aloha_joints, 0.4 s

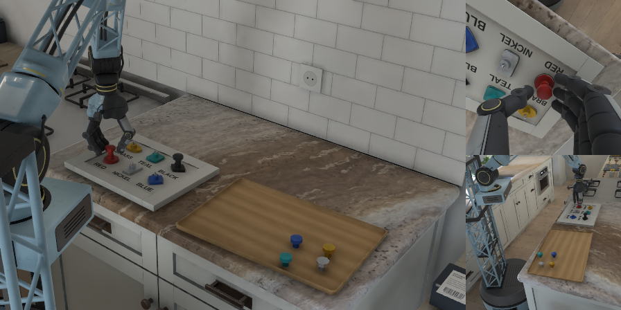R joints 7 51 24 98 -32 38 -60, 742 131 984, 0 0 -100, -9 100 0, 37, tips 0 -31 176, 30 28 178, 0 29 178, -30 29 178. Torso joints 680. Camera -863 -718 1913, 85 25 -47, 29 -96 2
[0.114, 0.896, 0.427, 1.703, -0.554, 0.670, -1.048, 0.24, 0.000, -0.031, 0.176, 0.030, 0.028, 0.178, 0.000, 0.029, 0.178, -0.030, 0.029, 0.178, 0.680]

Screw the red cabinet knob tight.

[0.236, 0.959, 0.618, 1.696, -0.777, 0.751, -1.716, 0.24, 0.000, -0.031, 0.176, 0.030, 0.028, 0.178, 0.000, 0.030, 0.178, -0.030, 0.029, 0.177, 0.679]
